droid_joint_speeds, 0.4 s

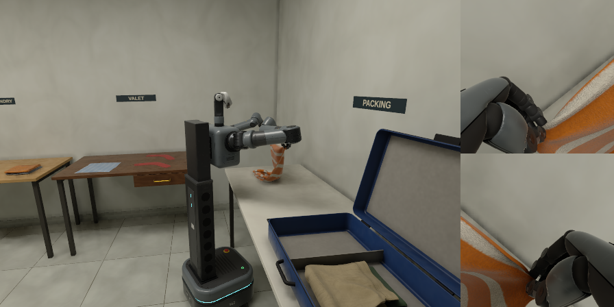R joints 80 76 -68 143 53 -95 101, 502 -134 309, 16 -6 -99, 94 -28 16, 0, tips 20 42 121, 25 61 126, 6 58 125, -13 51 121. L joints 48 62 -33 121 56 -73 38, 602 138 304, 15 -4 -99, -91 40 -15, 0, tips 18 -45 120, 25 -59 125, 6 -60 126, -13 -52 121. Torso joints 657. Base. Camera -735 -1499 723, 48 84 -25, 86 -50 -2

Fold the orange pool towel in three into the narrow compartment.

[0.00, 0.00, -0.02, 0.01, -0.02, 0.00, 0.02, 1.00, 0.000, 0.000, 0.000, 0.000, 0.000, 0.000, 0.000, 0.000, 0.000, 0.000, 0.000, 0.000, -0.01, 0.00, 0.00, 0.01, -0.01, 0.00, 0.00, 1.00, 0.000, 0.000, 0.000, 0.000, 0.000, 0.000, 0.000, 0.000, 0.000, 0.000, 0.000, 0.000, 0.027, 0.000, 0.000, 0.000]
